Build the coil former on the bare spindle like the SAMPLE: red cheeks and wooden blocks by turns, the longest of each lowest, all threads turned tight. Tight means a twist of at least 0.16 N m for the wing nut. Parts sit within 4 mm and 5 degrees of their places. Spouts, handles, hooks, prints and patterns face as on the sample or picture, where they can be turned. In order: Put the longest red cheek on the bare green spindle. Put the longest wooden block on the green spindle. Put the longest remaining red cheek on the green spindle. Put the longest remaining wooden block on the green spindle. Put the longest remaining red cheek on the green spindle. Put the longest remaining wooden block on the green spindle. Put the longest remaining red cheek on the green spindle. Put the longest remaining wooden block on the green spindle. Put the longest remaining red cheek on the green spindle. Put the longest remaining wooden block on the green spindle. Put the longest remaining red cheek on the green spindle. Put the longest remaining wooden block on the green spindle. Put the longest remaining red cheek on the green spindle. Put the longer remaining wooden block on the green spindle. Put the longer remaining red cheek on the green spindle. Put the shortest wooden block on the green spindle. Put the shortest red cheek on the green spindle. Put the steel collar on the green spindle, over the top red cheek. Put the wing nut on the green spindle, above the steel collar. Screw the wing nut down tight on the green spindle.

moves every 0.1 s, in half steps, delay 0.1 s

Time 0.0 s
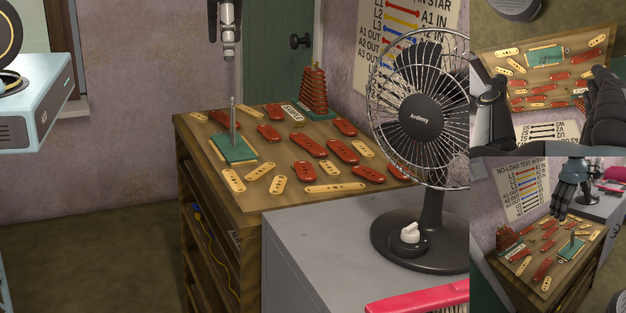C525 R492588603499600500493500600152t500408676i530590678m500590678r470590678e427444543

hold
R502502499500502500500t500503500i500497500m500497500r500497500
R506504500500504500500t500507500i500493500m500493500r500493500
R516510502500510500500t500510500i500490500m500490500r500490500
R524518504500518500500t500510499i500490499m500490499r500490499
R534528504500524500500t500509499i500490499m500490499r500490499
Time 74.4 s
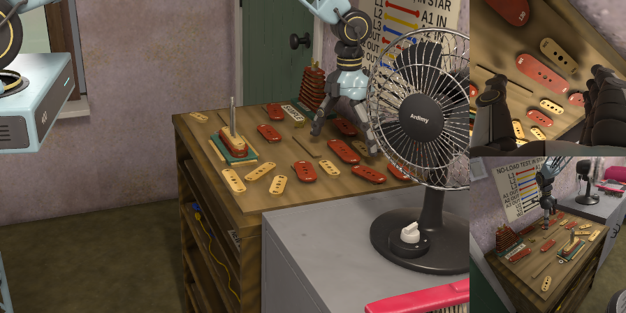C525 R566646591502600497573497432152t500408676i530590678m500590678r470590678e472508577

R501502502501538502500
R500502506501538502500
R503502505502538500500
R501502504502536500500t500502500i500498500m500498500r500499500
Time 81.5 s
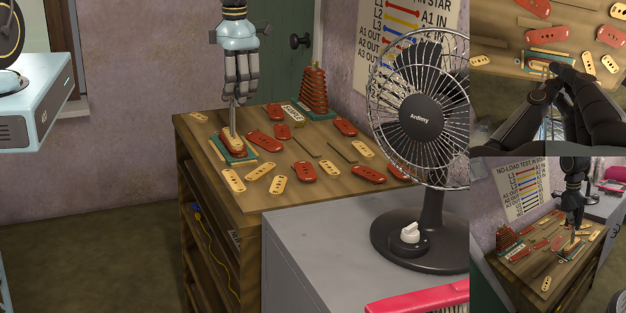C525 R497617600500600500540500408000t500521674i530507676m500534685r470502675e419463580

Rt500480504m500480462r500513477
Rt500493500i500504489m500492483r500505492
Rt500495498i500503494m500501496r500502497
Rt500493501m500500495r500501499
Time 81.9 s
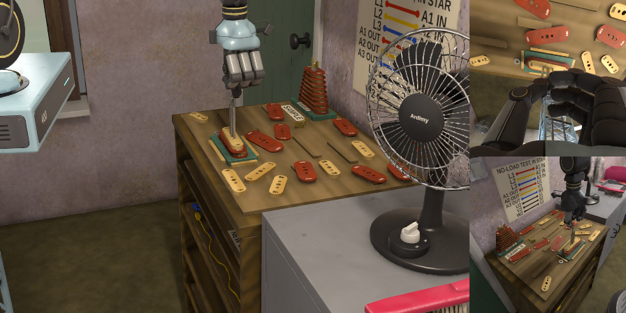C525 R497617600500600500540500408000t500505673i530512634m500517638r470513633e419463580

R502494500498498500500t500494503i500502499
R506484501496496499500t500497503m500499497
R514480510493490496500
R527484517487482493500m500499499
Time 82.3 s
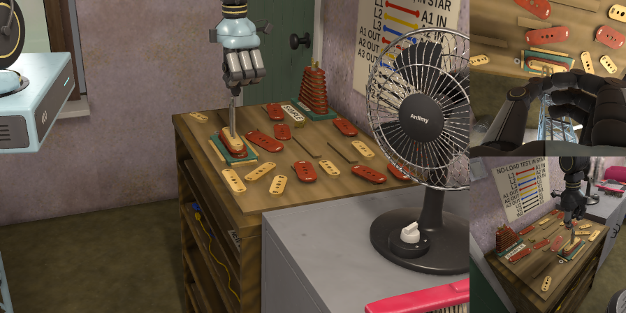C525 R497615600500600498542498409000t500499675i530514632m500516633r470514632e418463581

R535504523482474489500
R539528526481472487500
R539558524481472487500t500501501m500499500
R537582524481472485500
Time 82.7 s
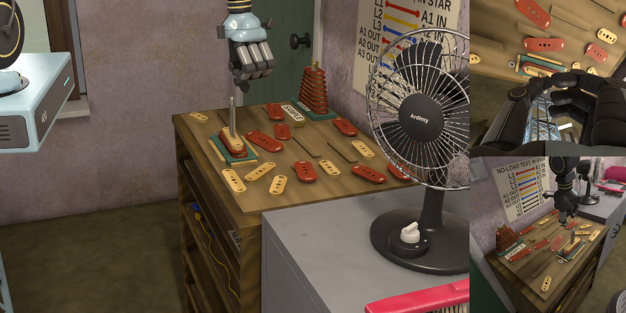C525 R505617605509599487557485419000t500499675i530514632m500515633r470514632e417473591

R534600521483474485500
R530606520487476486500
R523602514490482489500
R516592508492486490500
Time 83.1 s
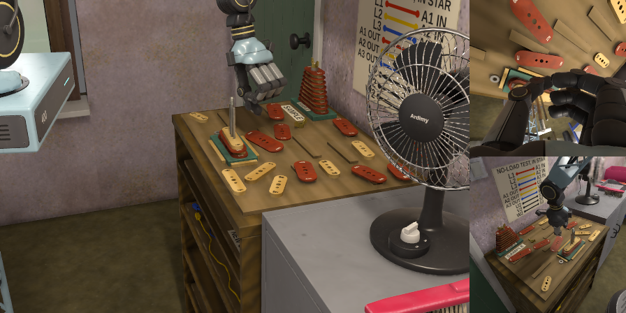C525 R511634609519596479567472431000t500500676i530514632m500515633r470514632e418486601

R511570505496490493500
R505546503499494496500
R504522501
R500508500500500498500
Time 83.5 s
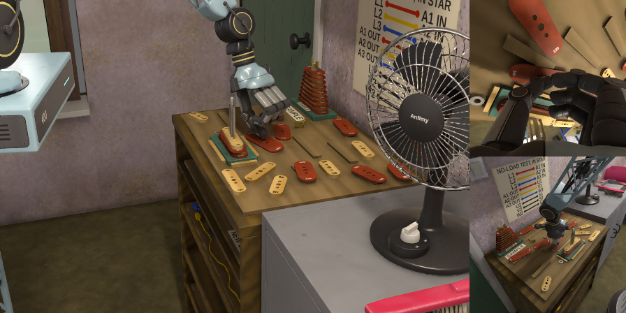C525 R514649610524594477571466438000t500500676i530514632m500515633r470514632e420499608

hold
hold
R500500498
R500504498
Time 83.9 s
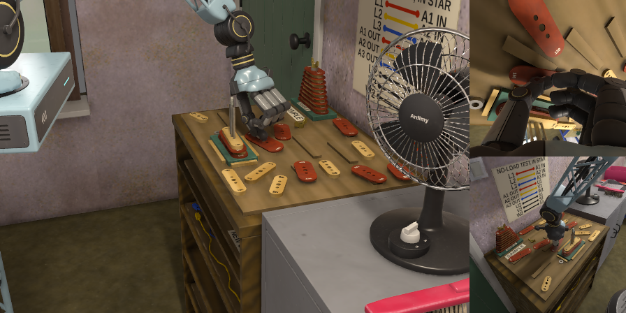C525 R514650610525594477571466438000t500500676i530514632m500515633r470514632e420500609

R500508500
R498512500
R500498498
hold
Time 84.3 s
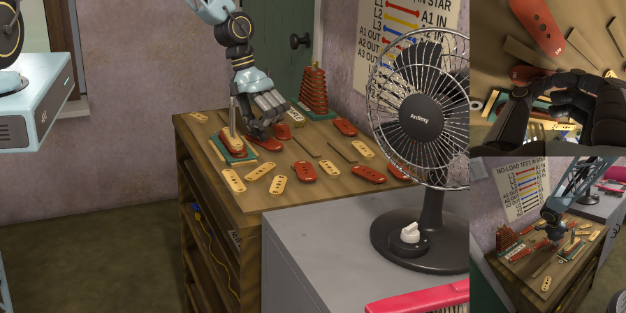C525 R514651610525594477570466438000t500502674i530514632m500515633r470514632e420500609

hold
hold
hold
hold
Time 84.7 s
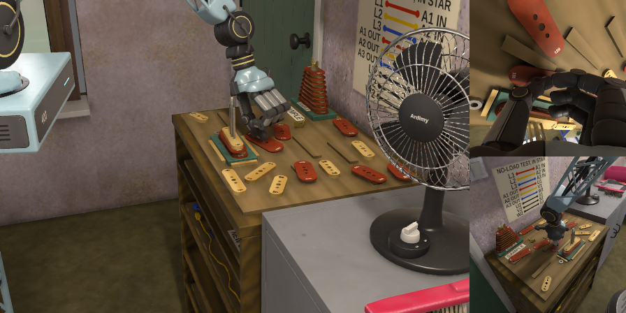C525 R514651610525594477570466438000t500501676i530514632m500515633r470514632e420500609

R502500500
R501502502
R505504505
R508504510t500498501
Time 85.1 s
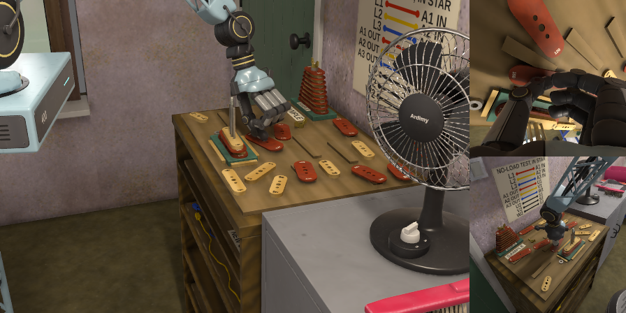C525 R514651610525594477570466438000t500501676i530514632m500515633r470514632e420500609

R514502512
R515500514
R517502515
R517502515t500496502
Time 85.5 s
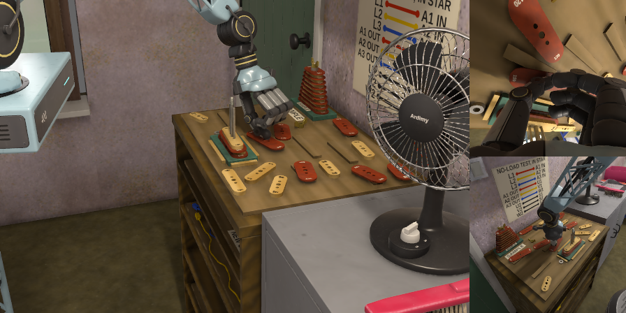C525 R516651613525594477570466438000t500502675i530514632m500515633r470514632e421502609

R516502510
R513504507
R507504504t500496502
Rt500495502
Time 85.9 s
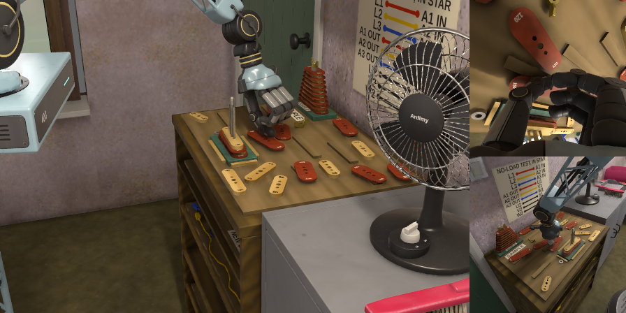C525 R520651615525594477570466438000t500501675i530514632m500515633r470514632e423504610

hold
Rt500495503
Rt500495503
R500498500501498502500
R500492500503494505500t500494503
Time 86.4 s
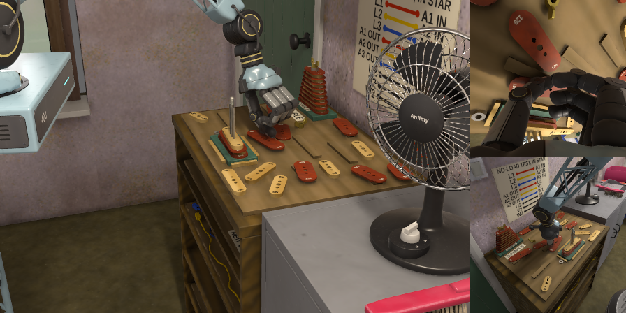C525 R520651615525594477571466438000t500501676i530514632m500515633r470514632e423503609

R500486498506488510500
R501476496509482515500
R503468495512476519500t500501500
R503468497514474520500t500503498
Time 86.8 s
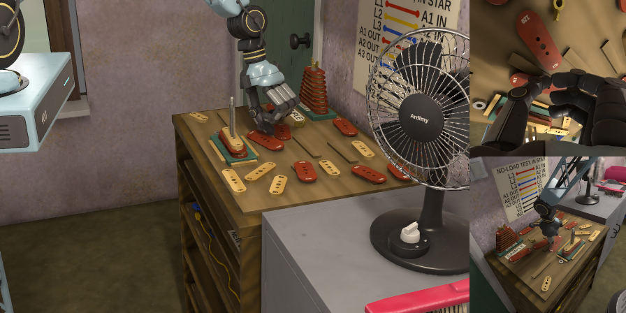C525 R520647615520597483579474444000t500496678i530514632m500515633r470514632e428498604

R503472497514474520500t500504498
R502480499512478517500
R502488499511482515500
hold
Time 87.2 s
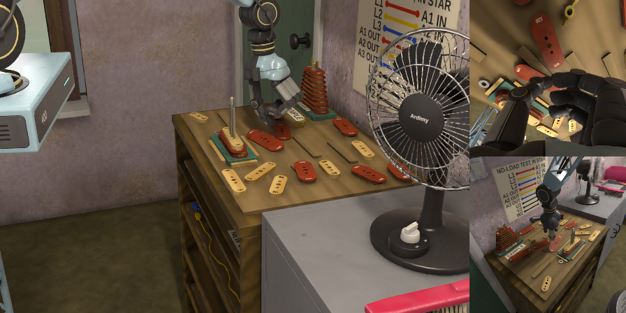C525 R520643615509599494590489457000t500499676i530514632m500515633r470514632e441487591

hold
hold
hold
R497506495496502493500
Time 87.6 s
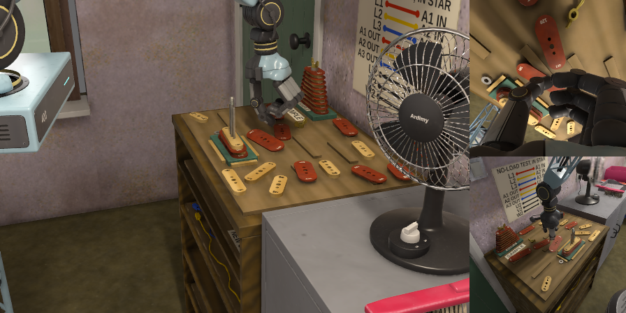C525 R520642616507600496591492459000t500500676i530514632m500515633r470514632e445486587

R493512494492502483500
R487520495489502477500
R487526493486502472500
R488530491485504469500
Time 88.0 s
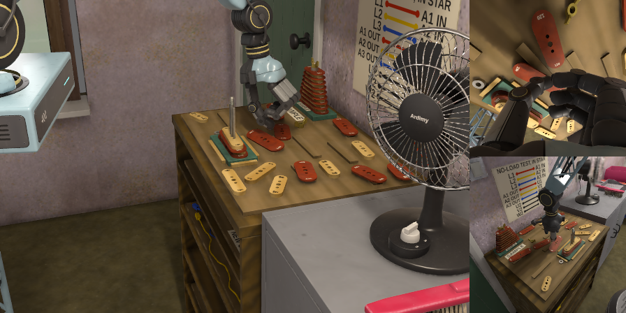C525 R519646614521597489588477459000t500500676i530514632m500515633r470514632e434489597

R487528495485504469500
R487522495486502472500
R491516494489502477500
R495510497493502486500
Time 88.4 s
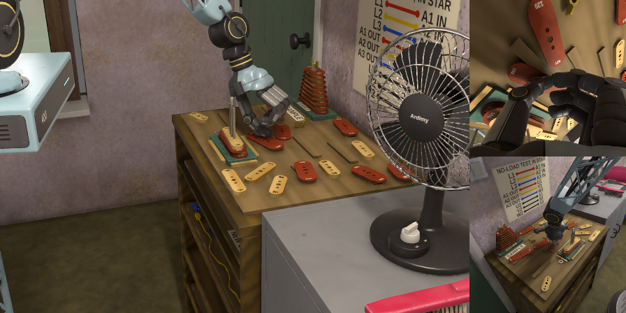C525 R517650612538590481581457460000t500500676i530514632m500515633r470514632e416500610

R499506498
R501504496
hold
hold
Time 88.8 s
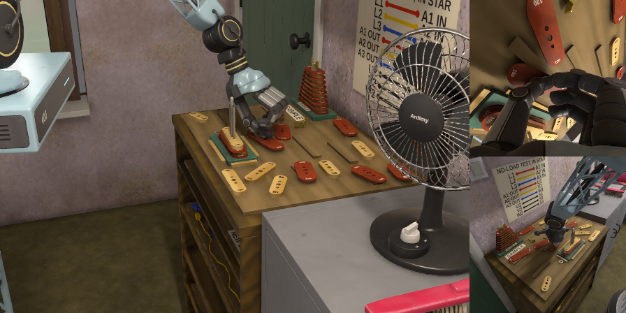C525 R517651612540589479580455460000t500501675i530514632m500515633r470514632e413503612

Rt500498501
hold
R502504500
R506504501t500497502
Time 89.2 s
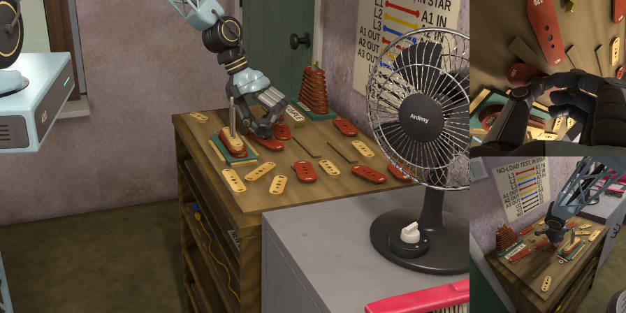C525 R517651612540589479580455460000t500502675i530514632m500515633r470514632e413503612

R512504501
R516504502t500496502
R518504502
R517504504
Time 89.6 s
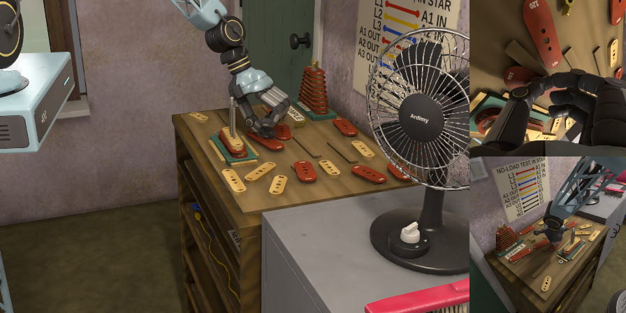C525 R519651613540589479580455460000t500502675i530514632m500515633r470514632e414503612

R514504501t500495502
R510504500
hold
hold
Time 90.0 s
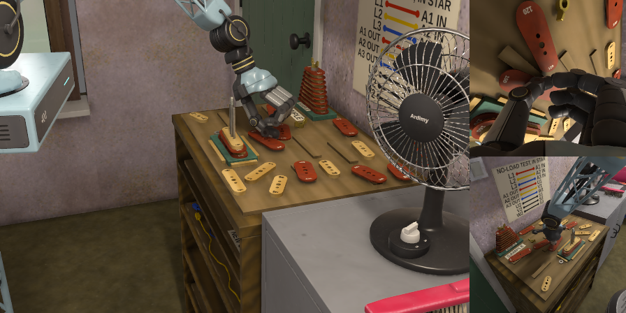C525 R522651613540589479580455460000t500501675i530514632m500515633r470514632e416504612

R500504500t500495503
hold
R500500500
R500496498502498507500
R500488498505494514500
R503478497509488521500
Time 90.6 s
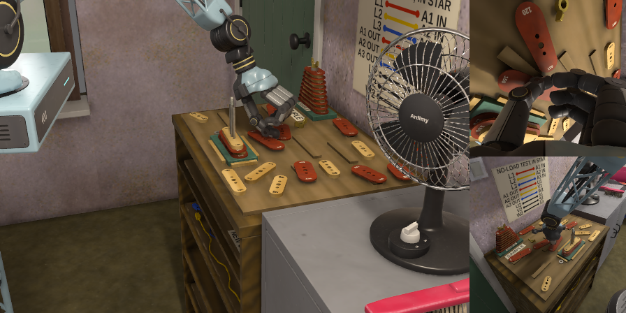C525 R522650613538590480581457461000t500498677i530514632m500515633r470514632e420501609

R502470499512486528500t500500499e589428423
R505470497513484532500t500503498e598434415
R505474497513484532500
R504480499512486528500
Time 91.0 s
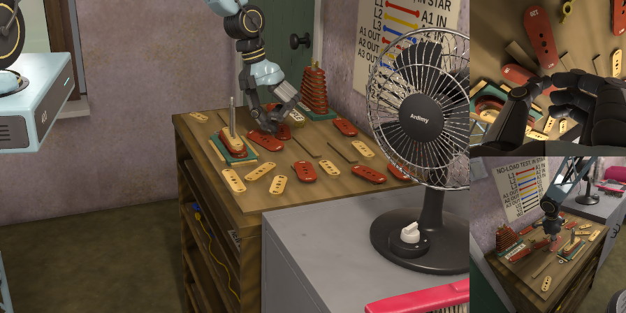C525 R522646613525596488590473466000t500498677i530514632m500515633r470514632e433491598

R502486499511490523500
R502494500507494514500
hold
R498500500501500502500
